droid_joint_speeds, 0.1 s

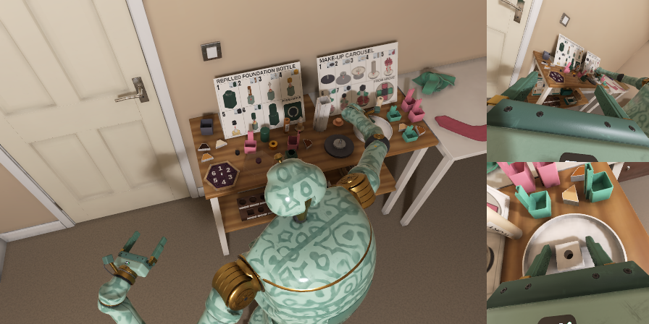R joints 57 67 -59 45 63 -91 -50, 381 -800 23, -30 -67 -67, -92 40 1, 67. L joints -8 50 40 113 -70 81 -66, 426 361 263, 51 -86 -7, -80 -51 31, 110. Torso joints 237. Base. Camera -183 367 1338, 49 -33 -80, -61 -79 -5

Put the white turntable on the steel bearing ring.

[0.01, 0.00, 0.00, -0.01, 0.00, -0.01, 0.00, 0.76, 0.00, 0.00, 0.00, 0.00, 0.00, 0.00, 0.00, 0.00, 0.000, 0.000, 0.000, 0.00]
